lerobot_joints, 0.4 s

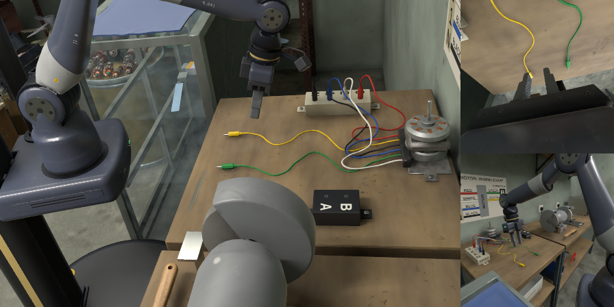R joints 9 42 72 1 81 4, 511 -66 97, -26 5 -96, -23 -97 1, 28. Torso joints 429. Camera 449 -1005 647, -1 82 -57, 98 -9 -15
{"j1.pos": 8.7, "j2.pos": 41.5, "j3.pos": 72.4, "j4.pos": 0.6, "j5.pos": 81.3, "j6.pos": 4.4, "grip.pos": 26, "t1.pos": 428.9}

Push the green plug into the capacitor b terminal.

{"j1.pos": 13.4, "j2.pos": 48.0, "j3.pos": 66.8, "j4.pos": -0.8, "j5.pos": 96.8, "j6.pos": -0.7, "grip.pos": 26, "t1.pos": 428.9}
